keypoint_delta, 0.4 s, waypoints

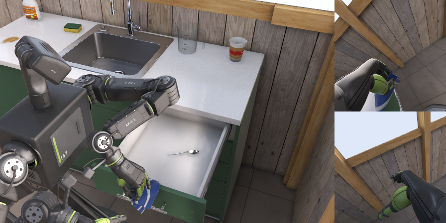R -83 734 426, 77 54 35, 45 -6 -89, 96, tips 15 -12 123, 21 106 124, 4 106 125, -13 107 122, -28 104 102. L -109 904 671, 1 100 0, -93 1 38, 0, tips 20 -44 120, 21 -59 124, 5 -41 123, -12 -47 121, -28 -87 110. Camera 1832, 0 63 78, 100 -1 0

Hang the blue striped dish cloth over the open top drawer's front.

R500500500500500500500499500 L491551482502500507502500507t497497499i499507497m500500499l500500500
